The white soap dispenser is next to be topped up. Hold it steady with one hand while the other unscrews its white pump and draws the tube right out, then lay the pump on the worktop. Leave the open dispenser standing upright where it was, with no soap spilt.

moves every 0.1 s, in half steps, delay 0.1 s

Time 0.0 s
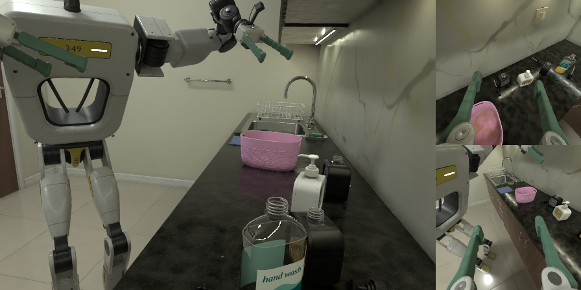C515 R420506417551540576585489449124e309497373 L552492498560553439424511435124e507466615

hold
L503514492501504502500
L510534481504512507500
L517560467505522512500
L523578456505530515500
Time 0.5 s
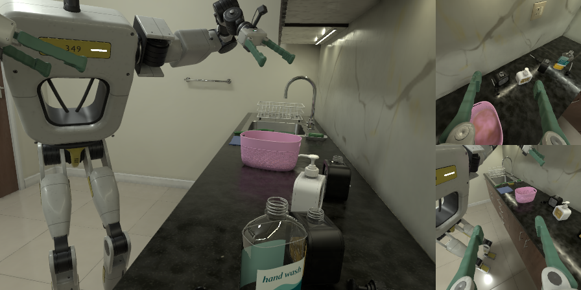C515 R419506417551540576585489449124e309497373 L554499494552557436419509443124e508468615

L525588450503534516500
L527590448500536516497
L527592445499538514500
L526590444498538513496
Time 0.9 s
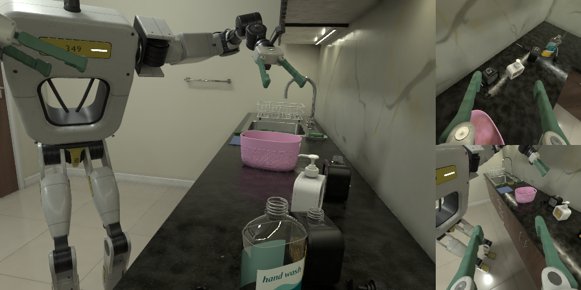C515 R420506417551540576585489449124e309497373 L560518483526563427406500466121e514475610

L526590441498538510500
L528586437497538505500
L525584434497536503500
L525582431497536500497
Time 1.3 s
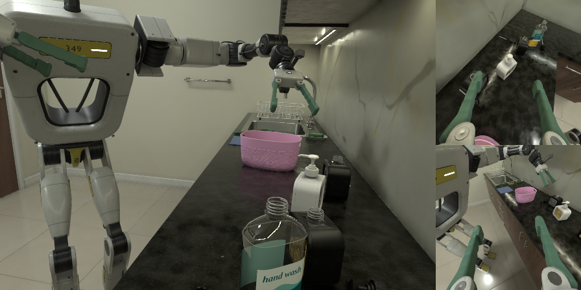C515 R420506417551540576585489449124e309497373 L566537469501562422400494494120e525490594

L524574432497534497500
L521566435496530495500
L519558439498528494500
L516554442498526494500e519514387
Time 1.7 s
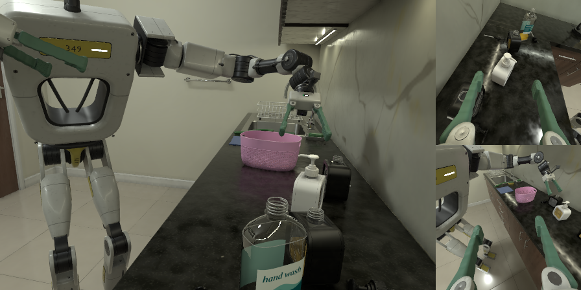C515 R420506417551540576585489449124e309497373 L570552455482560422402496519117e531503569

L516546447498522494500e513494397
L514536461498516494500e509488418
L511524475499510496500
L507512489499504498500
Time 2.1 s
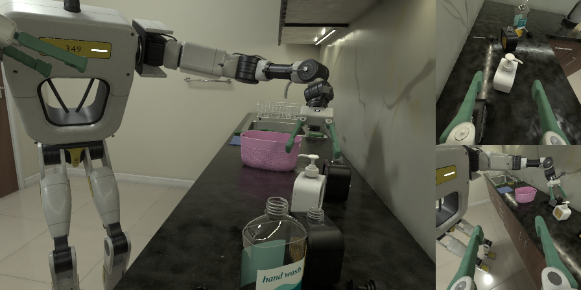C515 R420507417551540576585489449124e309498373 L573560446473559424406500533117e534502551

hold
hold
L500500500
L497506497502500499497
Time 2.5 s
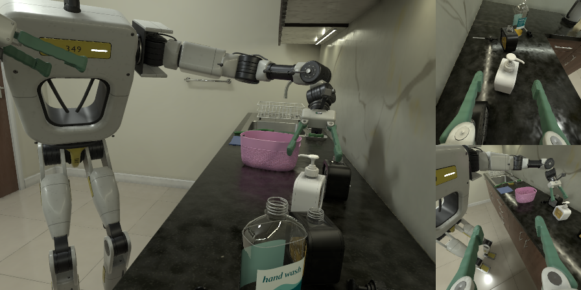C515 R420506417551540576585489449124e309498373 L573560446473558423405500533117e534502549

L495520488
L493534480500500500493
L492548472
L493552470500500500496
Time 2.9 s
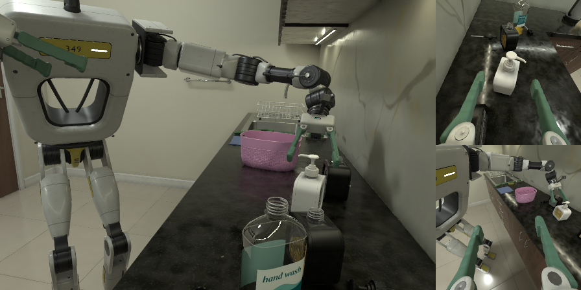C515 R420506417551540576585489449124e309498373 L571568441473559424406500533107e533505546

L490550469
L491546474500498500495
L492546478
L495540478499500498497
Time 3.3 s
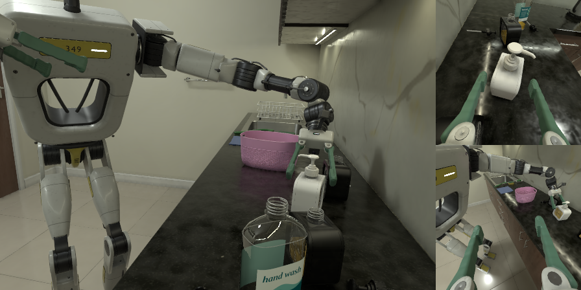C515 R420506417551540576585489449124e309498373 L570577436473559424405500533101e531510539

L494534481
L495524485
L498512494
hold
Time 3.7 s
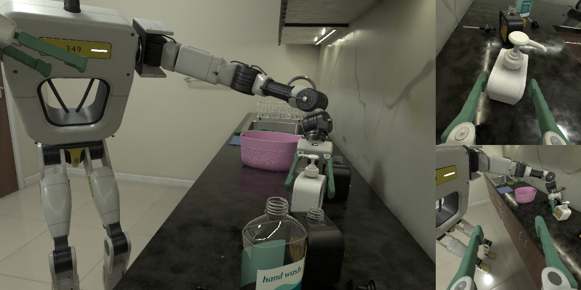C515 R420507417551540576585489449124e309498373 L569583433473559423406500533098e530512535

hold
L500500500500498500460
L502500499500500500460
L502500499500500500460
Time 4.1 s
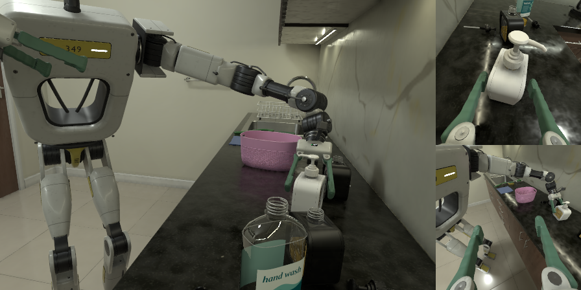C515 R420506417551540576585489449124e309498373 L569582433474559423406500533090e530512535

L500500500500500500460
L500500503500500500460
L500500500500500500460
L502500499500500500490
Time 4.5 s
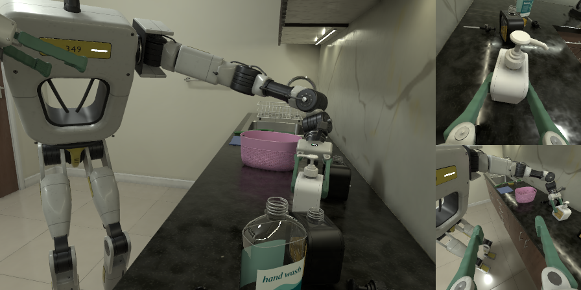C515 R420506417551540576585489449124e309498373 L569582433474559423406500533062e530512535

L502500499500500500490
L500500500500500500490
hold
hold
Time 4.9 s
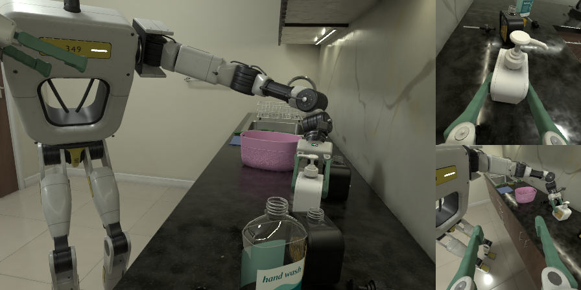C515 R420506417551540576585489449124e309498373 L569583433474559423406500533061e530512535

hold
hold
R505506496509514526497 L496482498
R510514494517526554494 L486466496
R513516494520534564500e525462495 L468460490500498500500
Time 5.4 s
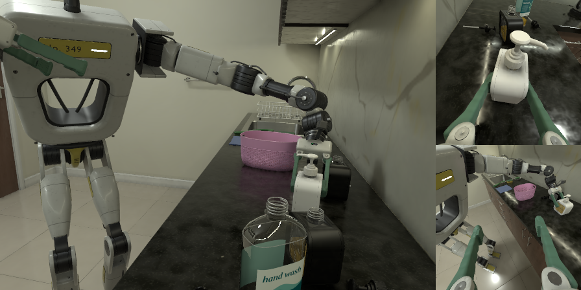C515 R421508416549546574578515439118e312496373 L567579433474560424405500532061e531511538

R510516494520538567496e520454496 L447466490498498501500
R509516492521542568500e519450497 L427476486496496501500
R512518492520546570497e521448500 L416488485
R513518491519550568500e521444500 L411494481498498501500
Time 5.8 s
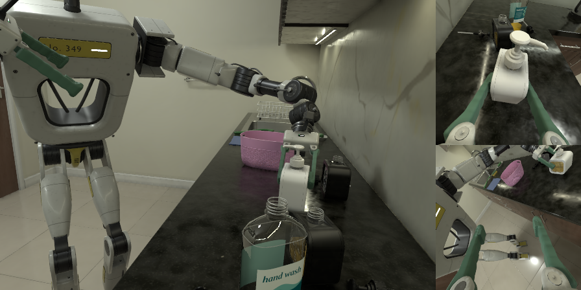C515 R423512415545558568543553427111e316486372 L553575430476559423405500530061e530516551

R513518491519552568496e527448504 L411496481498498501500
R512518490519556565500e528452502 L408496481498496501500
R511518491515558564497e528448505 L409496483
R512518492513560562500e531448508 L409496480498498501500
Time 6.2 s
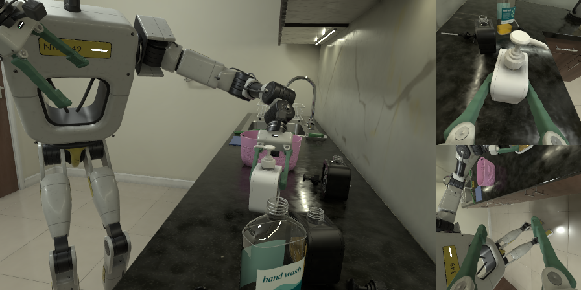C515 R426516412538571558474569433104e322475373 L532575425479560423404500527061e529520557

R513518491514564559497e529450509 L411498481498498501500
R513518491512566558500e530450511 L411496481497498503500e488524502
R512516490510566555496e536452514 L411496481497496503500e489528496
R511522491508568553500e534456513 L408504484
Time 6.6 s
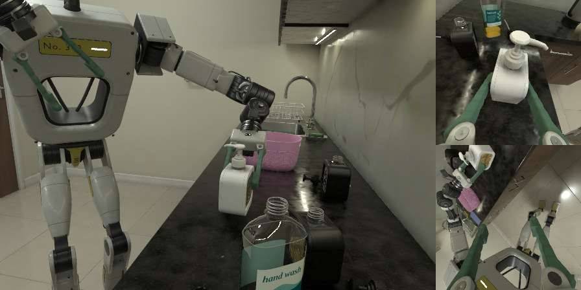C515 R429520410533580550426554460097e330465375 L514576422480559422403499524061e526525557

R513514491509572550497e536456517 L411492479497498500500
R512518492507574549500e538456520 L411498481500498500500
R511518491505574546497e541464520 L411498481498496501500
R512516490502576543500e544464523 L411496481
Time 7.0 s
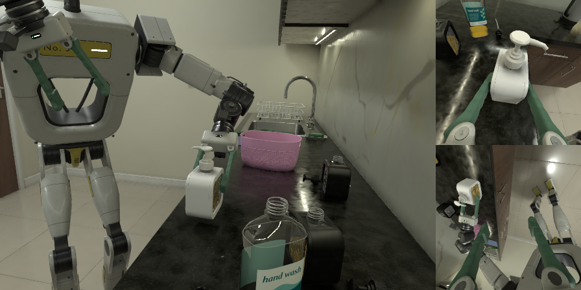C515 R432524408525590537403519518091e338456379 L493575417483559421402500521061e524531553

R513518491501578541496e545464525 L409498483498498501500
R512516492498578538500e543464526 L411498481498496501500
R511516491497580537497e547464531 L411498481498496501500
R512518490496582532500e546466532 L411498481500498500500
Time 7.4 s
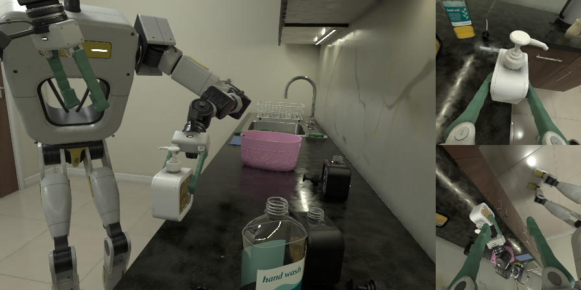C515 R435528406516596524428494570084e347448385 L474575413485559420402500518061e520538544

R513518491495582531496e545466535 L411496481500498500500
R511516491494584526500e547474534 L411496481498496501500
R512516492491584523497e545476535 L409496483497496500500
R513516491488582520500e549476539 L415498483
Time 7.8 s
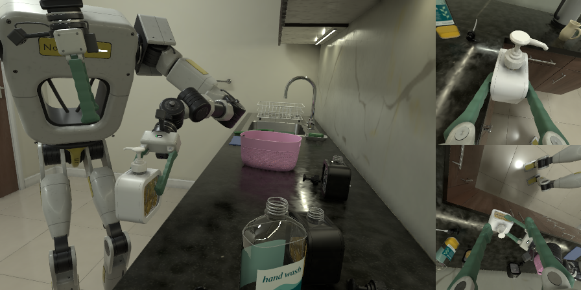C515 R437531404509599513477489597077e357442392 L457575409487559420401500516061e513545533

R511516491487582519500e551480541 L420498484500498500500
R511512491487574516500e545482541 L433496486
R509512492488562510500e538490533 L444496490498498501500
R505506496491540505500e523498517 L466496494
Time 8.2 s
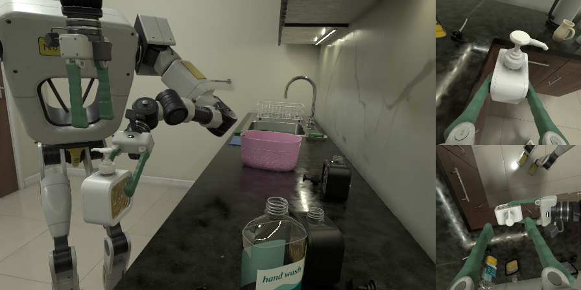C515 R440534402501600501531498595077e367439401 L442575406489559420401500514061e505550523

R500502500497516503497 L486496499
R500500500500502500497
R501500502500498500497
hold
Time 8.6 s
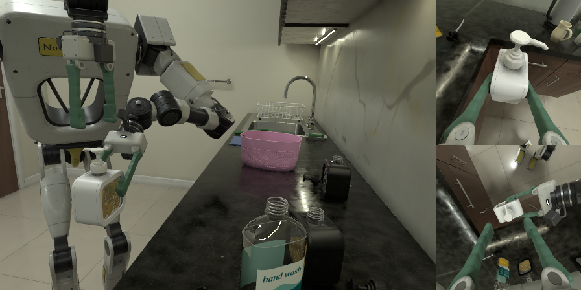C515 R440535402500600500537500593074e369439401 L441575406489559420401500514061e504551522

hold
R500518500 L500498500500498500500
R499540498500500500493
R499558498
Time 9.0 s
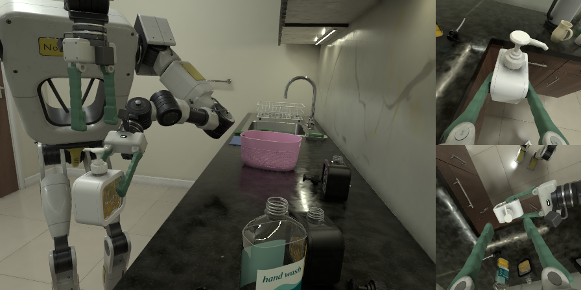C515 R440539402500600500537500593067e369441400 L441575406489559420401500513061e504551521

R499564498500500500494e504532483
R500562500e507532486
R501554502499500498494e504530486 L500496503
R501550502e505530488
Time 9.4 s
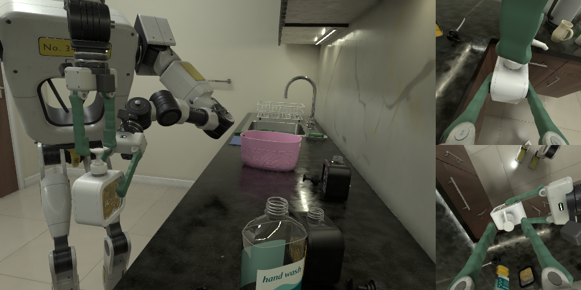C515 R440552402500600500537500593055e371449397 L441575406489559420401500513061e504551521

R498546501500500500497e505526490
R499538498
R500530500
R501514502
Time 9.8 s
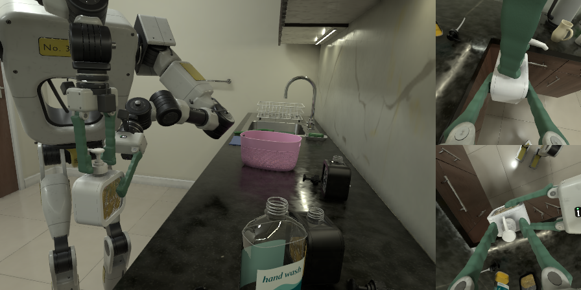C515 R440560402499600500537500593052e373454396 L441575406489559420401500513061e504551521

hold
R498500501
R498500501500500500460
R500500500500500500460
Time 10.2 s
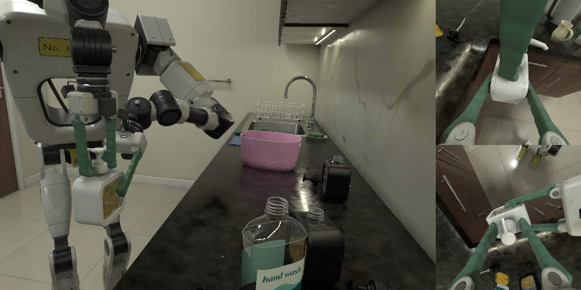C515 R440561402500600500537500593052e373454396 L441575406489559420401500513061e504551521

R500500500500500500460
R500500500500500500460
R498500501500500500460
hold
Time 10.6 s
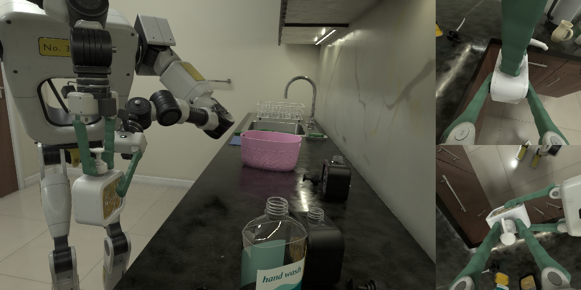C515 R440561402500600500537500593033e373454396 L441575406489559420401500513061e504551521

hold
hold
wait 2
R500498500500458500500
R500498500500414500500e503476513
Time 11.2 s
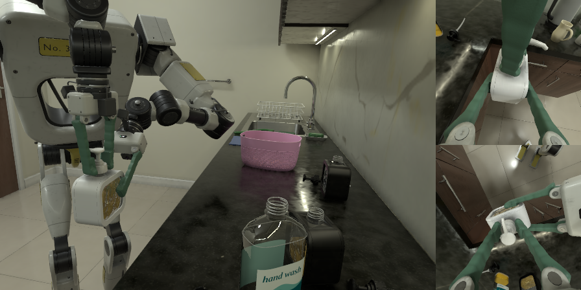C515 R440561402500600500527500596032e373454396 L441575406490559420401500512061e503551521

R498498501500394500500
R498498501500392500500e504466520
R500500500500394500500
R500498500498396501500
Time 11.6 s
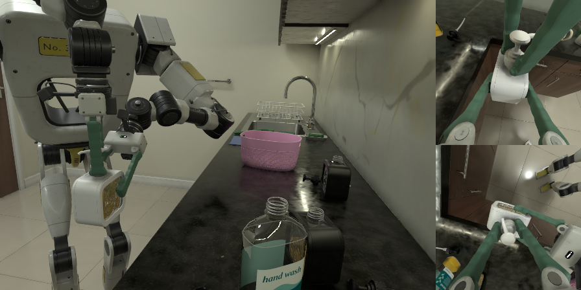C515 R440561402500600501443500582032e373448400 L441575406489559420401500513061e504551522

R500498500498396501500e508470525
R498498501500396500500
R498498501500404500500e505488512
R498498501497412500500e500500500
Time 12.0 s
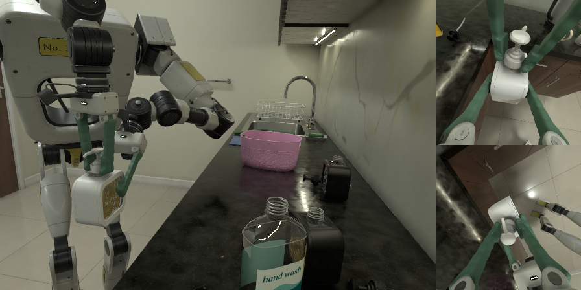C515 R440561402500600500402500522032e374443403 L440575406489559420401500513061e504551522

R500500500498414501500
R499500498500416500500e503498503
R500498500500416500500e499500498
R498498501498416501500
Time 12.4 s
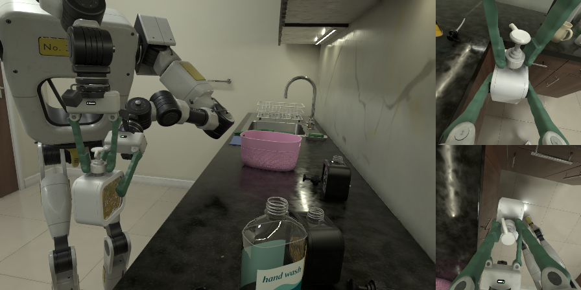C515 R440560402500600501405501467032e374443403 L441575406489559420401500513061e504551522

R498500501498416501500e503500503
R498498501498416501500e498506494
R497500500498418501500
R499500498498418501500e503498503
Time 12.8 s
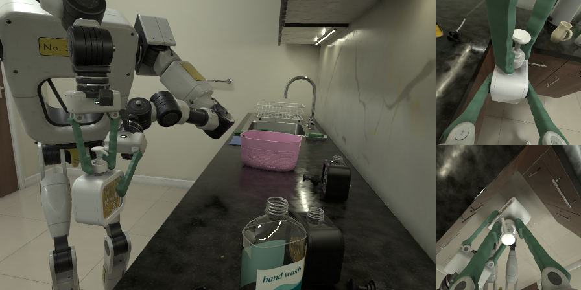C515 R440560402500600501442501418032e374443403 L440575406489558420401500513061e504551522

R497500500498416501500
R497500500498416501500e503498503
R497500500497416500500e501500502 L501498502500500500500
R499500498497416500500e499506496
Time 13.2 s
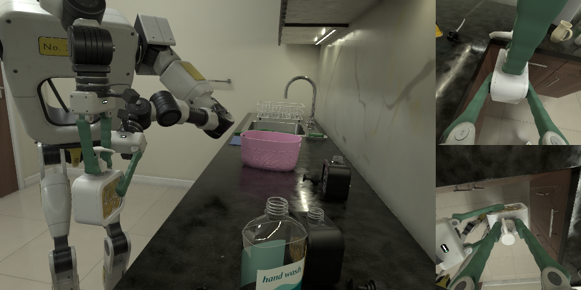C515 R440560402500600501501501400032e374443403 L440575406489558420401500513061e504551522

R499500498498416501500
R499498498498416501500e503498503
R499498498497416500500
R497500500499416498500e498496501
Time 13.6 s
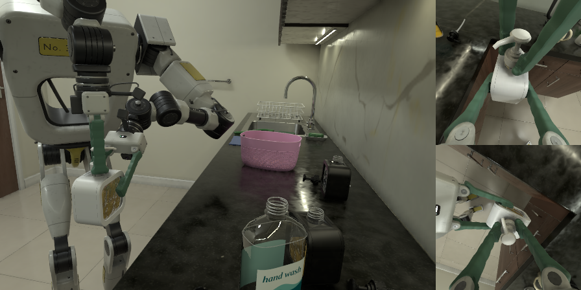C515 R440560402500600500560500420032e375443404 L441575406489558420401500513061e504551522

R497500500500418500500e500500500
R499498498498418501500e499506496
R499498498497416500500
R500500500499416498500e500500500
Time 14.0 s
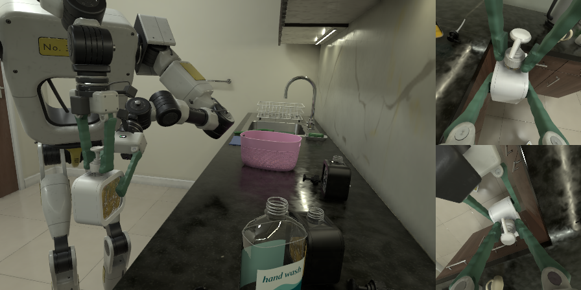C515 R440560402500600500595500470032e374443403 L440575406489559420401501513061e504551522

R500498500500416500500
R499498498500416500500e501500502
R499498498499422498540
R499498498499452498540
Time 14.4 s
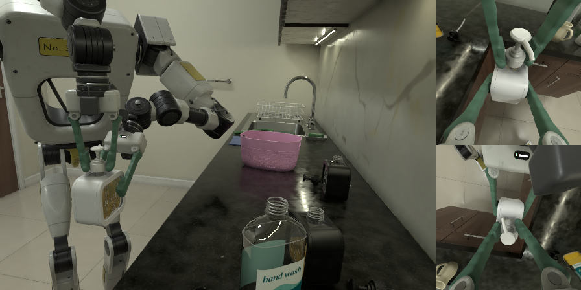C515 R440560402500600500595500530032e374442404 L441575406490559420401501513061e504551521

R500496500498482501540
R500498500498496501540
R500498500500500500540
R499498498499502498540
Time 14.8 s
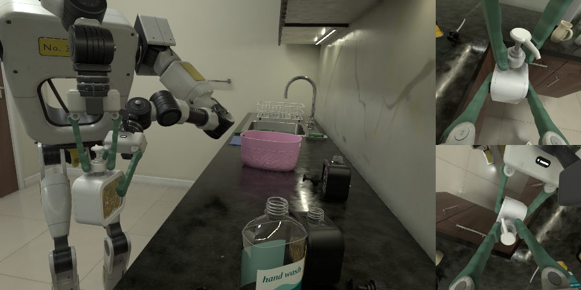C515 R440560402500600500593500538036e375442405 L441575406489559420401500513061e504551522

R499498498499502498540
R500500500500500500540
R501500502500500500540
R501500502500500500531
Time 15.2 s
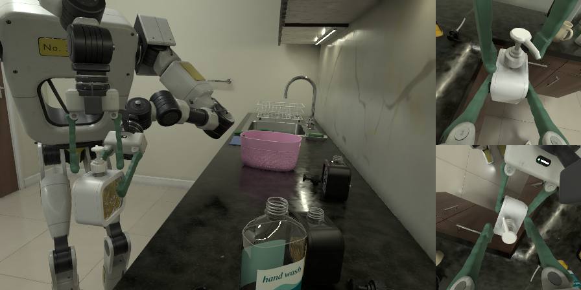C515 R440560402500600500593500537090e375442405 L441575406489559420401500513061e504551522

hold
hold
R498500501
hold
R500498500500524500500
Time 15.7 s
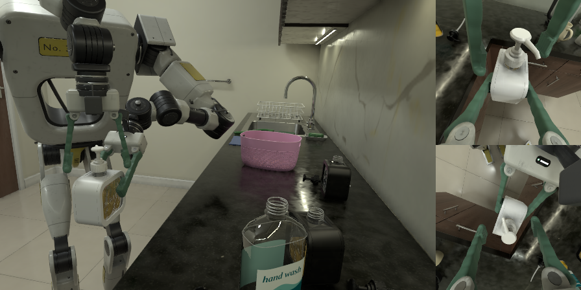C515 R440560402500600500593500536106e375441405 L441575406489559420401500513061e504551522

R500494500500568500500
R500490500500596500500e487530469
R500488500500604500500
R500488500500604500500
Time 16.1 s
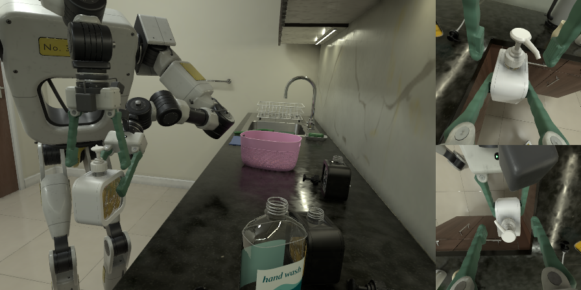C515 R440558402500600500597500477106e373446400 L441575406489559420401500513061e504551522

R500490503500604500500
R498490501500604500500
R498494501500604500500
R500498500500602500500
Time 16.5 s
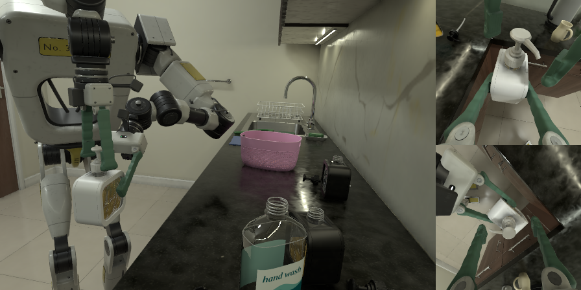C515 R440556402500600500544500410106e371451396 L441575406489559420401500513061e504551522

R500500500500602500500
R500500500500604500500
R501500502500602500500
R500500503500600500500e502516496
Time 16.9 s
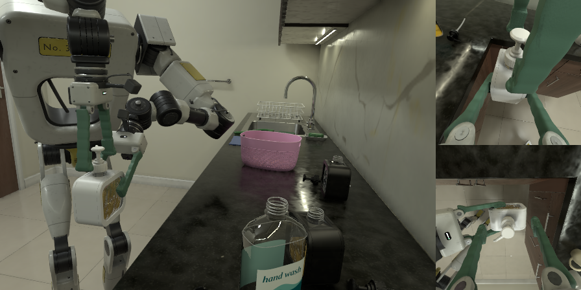C515 R440556402500600500470500405106e371458393 L441575406489559420401500513061e504551522

R500500500500598500500
R498500501500598500500
R500500500500600500500
R500500500500600500500
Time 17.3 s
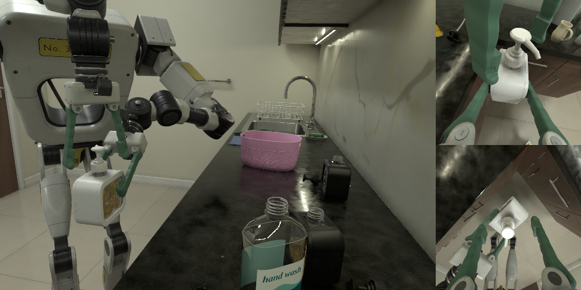C515 R440556402500600500418500443106e371462392 L441575406489559420401500513061e504551521

R500500500500598500500
R500500500500596500500
R498500501501596502500e505512496
R500500503500596500500e503500500
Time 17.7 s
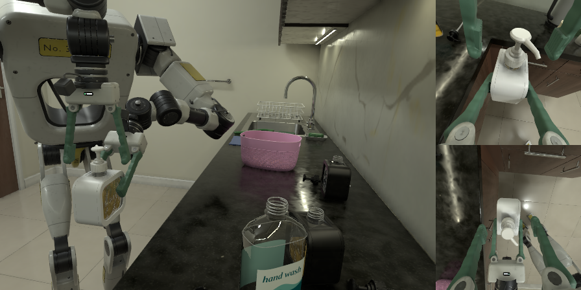C515 R440556402500600500401500512106e371466390 L441575406489559420401500513061e504551521

R501500502500594500500
R500500500500594500500e502500499
R499502498500594500500e502496499
R500498500500594500500e503494500
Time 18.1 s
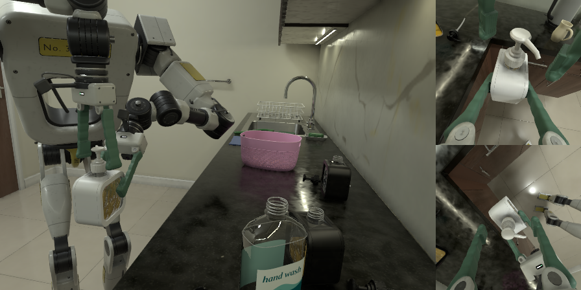C515 R440556402500600500439500579106e371466390 L441575406489559420401500513061e504551522

R500500503500596500500e503500500
R498506501500596500500e503506497
R498510501500594500500e503508497
R500508500500594500500e502510499
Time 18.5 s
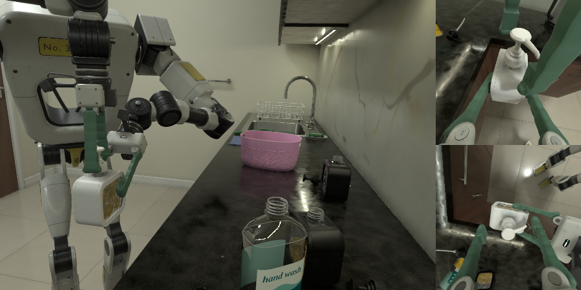C515 R440557402500600499506501600106e371467390 L441575406489559420401500513061e504551522

R500510500500594500460e502512499
R500510500502594499460e499508496
R500510500502594499460e497504497
R500508500500580500500e500506500
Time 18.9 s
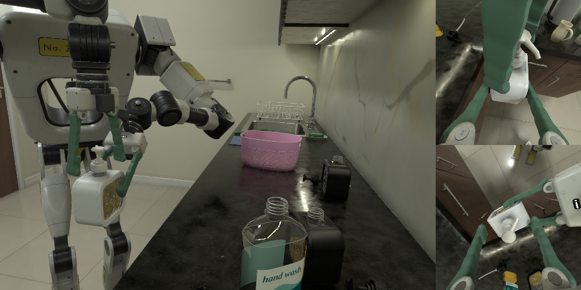C515 R440559402500600500563500578097e371468390 L441575406489559420401500513061e504551522

R498506501500544500460
R500502503500514500460
R500500500500502500460
R500498500500500500460
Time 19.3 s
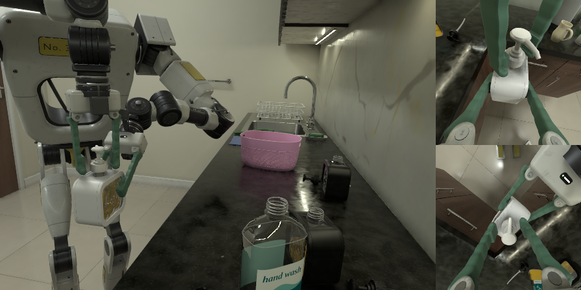C515 R440560402500600500577500564034e371470390 L441575406489559420401500513061e504551522

R500500500500498500460
hold
hold
hold
